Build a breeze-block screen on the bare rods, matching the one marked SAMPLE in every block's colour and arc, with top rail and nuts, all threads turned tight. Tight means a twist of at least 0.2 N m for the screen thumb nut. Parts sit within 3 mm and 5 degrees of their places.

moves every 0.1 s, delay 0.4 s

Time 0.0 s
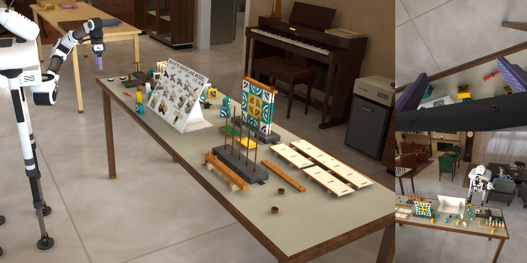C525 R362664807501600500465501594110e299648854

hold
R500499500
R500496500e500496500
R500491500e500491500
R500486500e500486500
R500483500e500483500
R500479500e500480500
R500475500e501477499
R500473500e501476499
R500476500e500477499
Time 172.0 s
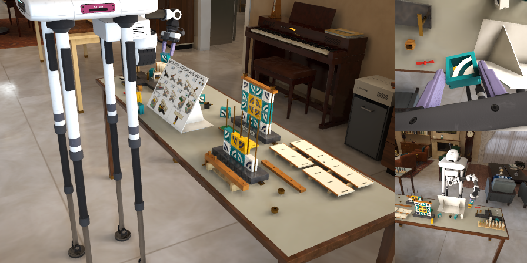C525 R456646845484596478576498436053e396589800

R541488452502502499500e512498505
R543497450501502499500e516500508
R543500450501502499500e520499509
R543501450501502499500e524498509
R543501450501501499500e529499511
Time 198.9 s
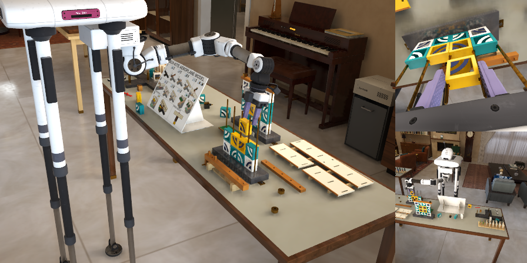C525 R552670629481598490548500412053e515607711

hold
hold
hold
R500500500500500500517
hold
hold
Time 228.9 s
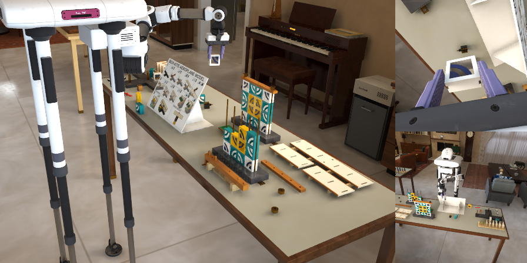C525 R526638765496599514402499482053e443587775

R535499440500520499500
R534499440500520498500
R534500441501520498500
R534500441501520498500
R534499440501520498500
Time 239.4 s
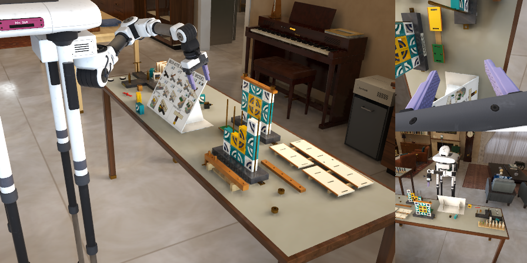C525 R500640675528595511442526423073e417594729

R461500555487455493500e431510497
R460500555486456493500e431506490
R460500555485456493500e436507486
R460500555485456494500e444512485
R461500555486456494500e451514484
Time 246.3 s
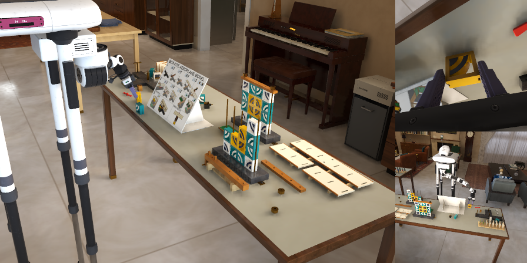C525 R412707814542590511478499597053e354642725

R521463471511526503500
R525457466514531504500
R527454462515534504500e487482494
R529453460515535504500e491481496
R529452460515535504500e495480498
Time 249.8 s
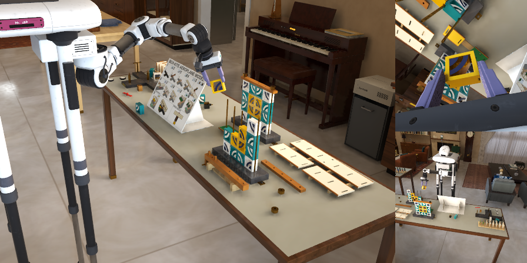C525 R523637658537591519411529535053e447593714

R514503481507517504500
R514504481507517504500
R513506482506516503500
R510511487505512502500
R506514492503508501500
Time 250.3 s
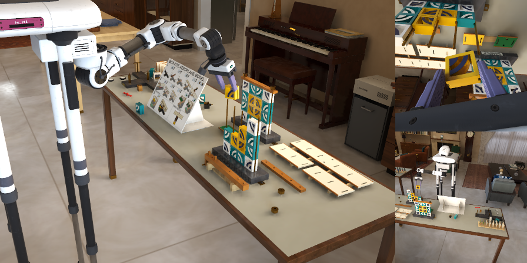C525 R534638644536591520435510575053e459591702

R503510496502504501500
R501504498
hold
hold
hold
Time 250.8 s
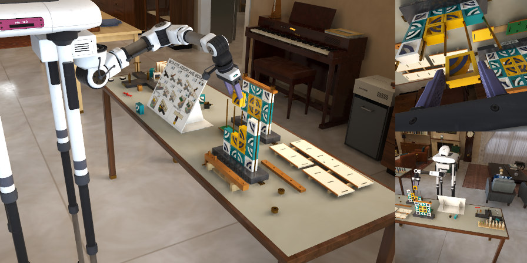C525 R539644637536591520452500588053e463593697

R499501500499500499500
R499502500499500498500
R499503500
R499503500
R500504500
R500505500
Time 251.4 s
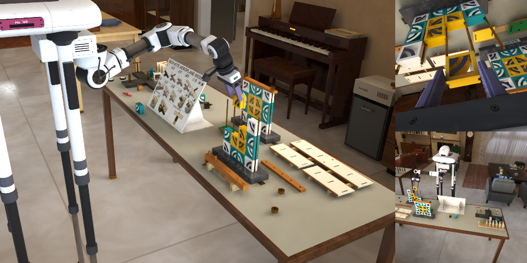C525 R539644636537591520452500588053e463594697

R500506500
R500505500
R500503500
hold
hold
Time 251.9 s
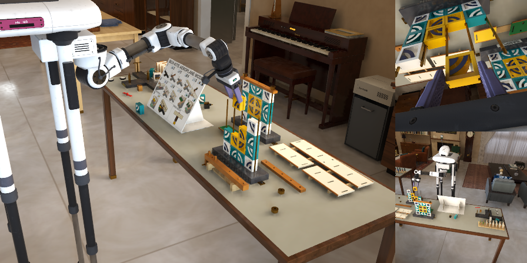C525 R538646637538591519452501588053e463595698

R500500500
hold
R500504500
R500510500
R500517500
R499521500
R499523501
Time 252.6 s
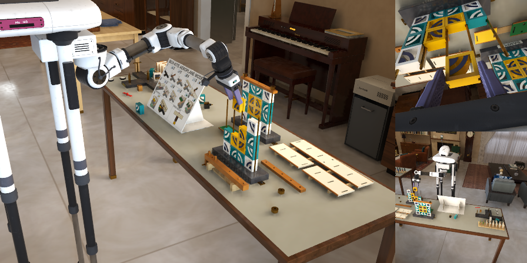C525 R539647637538591519452501588053e464595698

R499524501501499501500
R499523501
R499521501
R499520501500500500500
R500522500
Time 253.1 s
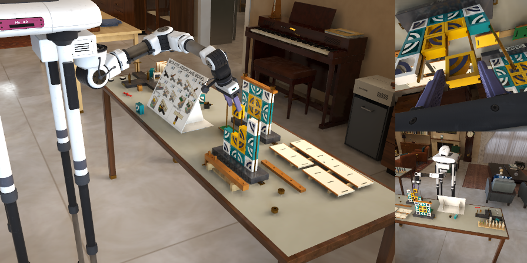C525 R538657636538591519452501588053e465600698

R500521500500500500500
R500519500e502513502
R499512500
R499506500
hold
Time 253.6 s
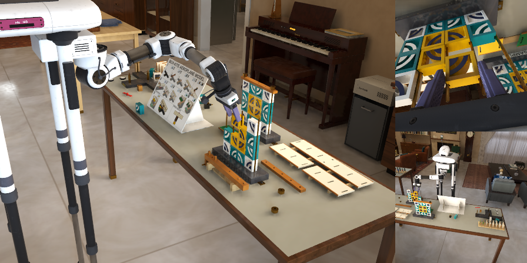C525 R538669636537591520452501588053e466605698

hold
R500500500499500500517
hold
hold
hold
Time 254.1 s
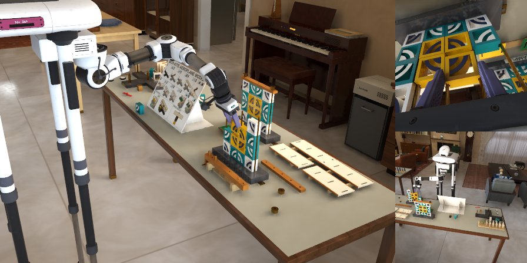C525 R538672636538590520452501588053e466607699

hold
hold
hold
hold
R491496501501500500511
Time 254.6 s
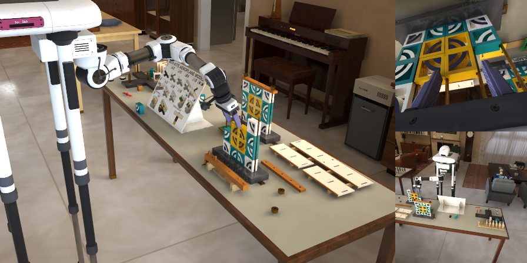C525 R538672636538591519452502588070e466607699

R481492503
R475491512500500500500
R474493522
R472496535
R469498543500500501500
R467500551500499501500
R466500555499498501500e446501539
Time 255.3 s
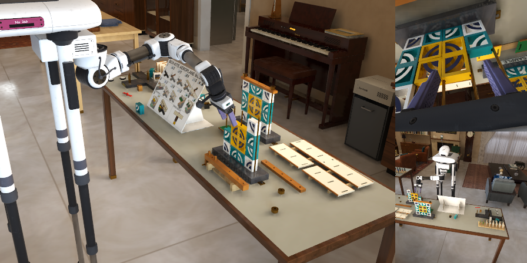C525 R531669639538590519452502588081e460604706

R465501558497494500500e440503537
R464501558495489500500e437506533
R464501557492481500500e437509528
R464501556488473499500
R464501555485465498500
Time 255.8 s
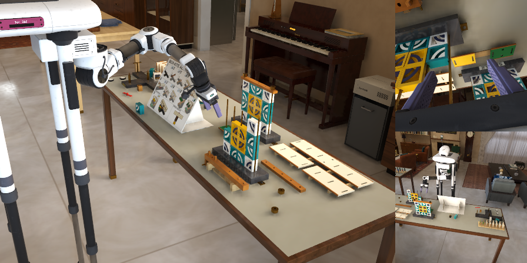C525 R513668666538591519449503586081e435603725

R465501554483458499500
R467501550483454499500
R469501547484453500500
R469501546485453500500
R469500546486452501500
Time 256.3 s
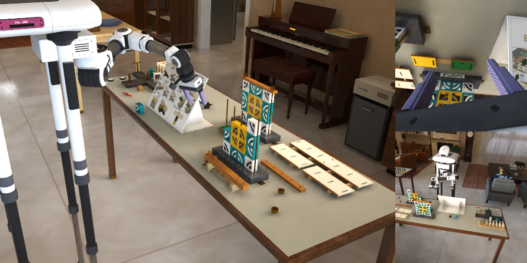C525 R495669694531594515415520548081e403609736

R469500546487452501500e466508497
R469500546488451502500e470506496
R469503548489451502500e472504495
R467505550491451503500e475504495
R465508553492453504500e478504495
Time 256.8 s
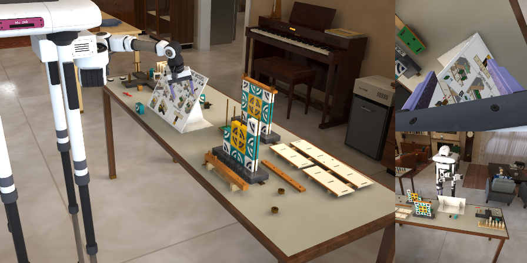C525 R479669718519598510409521464081e382614736

R464512554493455504500
R465516554495458504500
R465518553496462504500
R466520553497465504500
R466522552498467504500
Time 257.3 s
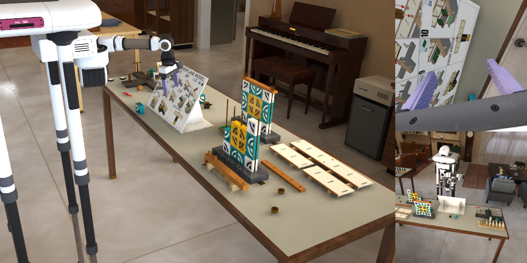C525 R465671741509600504460507409081e369616733

R470521547499471504500
R473520540500475504500
R478517531500481503500
R482516523500485502500
R483516517500488502500
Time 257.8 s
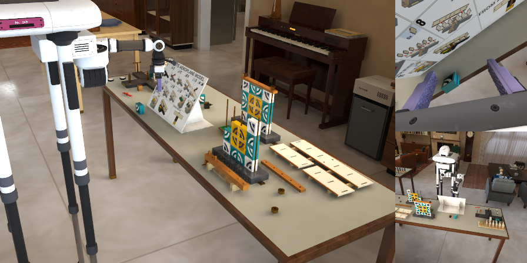C525 R446683770500600499528499404081e365619732

R484518513500490502500
R485518507501494501500
R488518501501497500500
R493511498500499500500
hold
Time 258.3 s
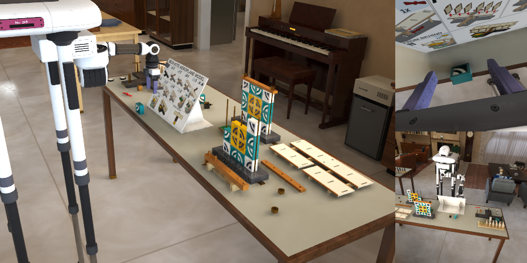C525 R437691781496600497551500414081e365623732

R500500500
hold
hold
R495509496500501500487
R490519493
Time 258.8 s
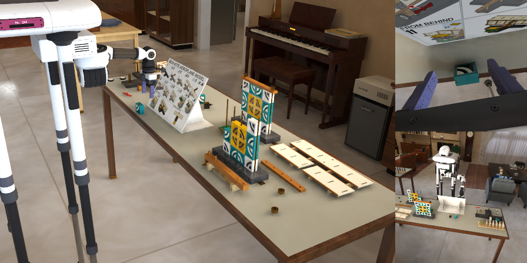C525 R433696781496600497555500416081e363625731

R486524491
R487523491500501500500e486513493
R488521492e487513493
R490518493
R494510497
R498504498
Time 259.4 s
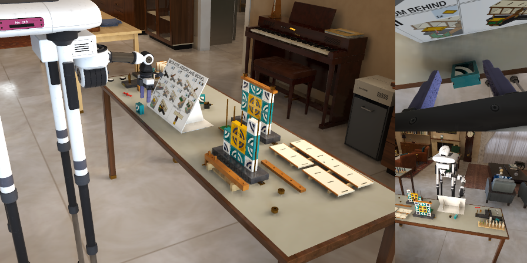C525 R428704778496600497554500416068e358629729

hold
R500500500
hold
R500500500500500500460
R500500500500500500460
R500500500500500500460
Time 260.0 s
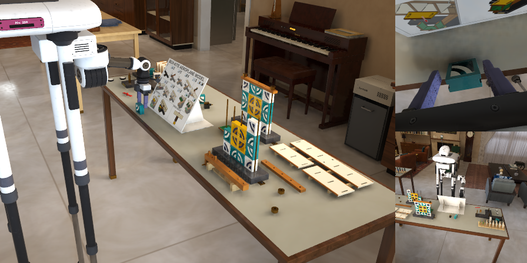C525 R426709776496600497553500415068e356632728

hold
R500500500500500500460
R500500500500500500460
R500500500500500500490
R500500500500500500490
R500500500500500500490
hold
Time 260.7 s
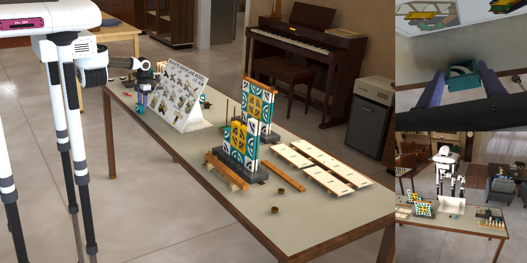C525 R426709776496600497553500415053e356632728

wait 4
R501488498
R504476495
R508468491
R512467486
R515467483
R518465480
R522461475
R527455470500501500500
R530451466
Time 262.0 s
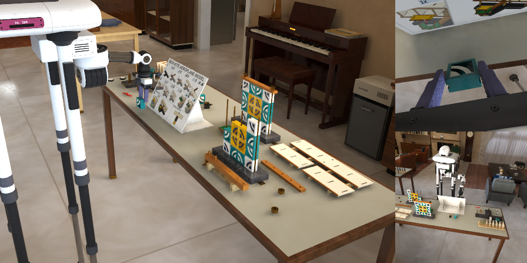C525 R430695771496600498553500415053e355624728

R530449465e515476504
R530449465e517477504
R531449465
R531450464
R531451464500501500500
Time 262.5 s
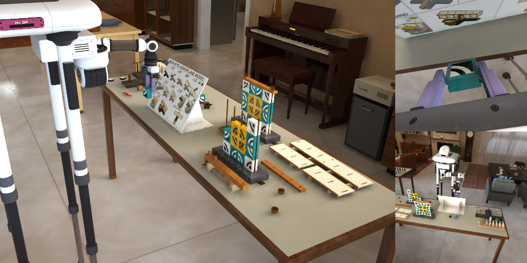C525 R441675758496600498553501415053e360613730

R533455461
R536459458
R539468455
R542476452500501500500
R543486450
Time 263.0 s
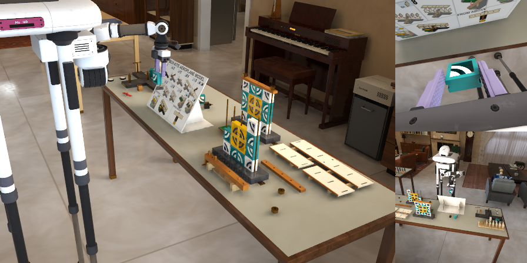C525 R456650740495600498552501415053e372599731

R544492449
R544498449
R545499448500501499500
R545500448
R544500448
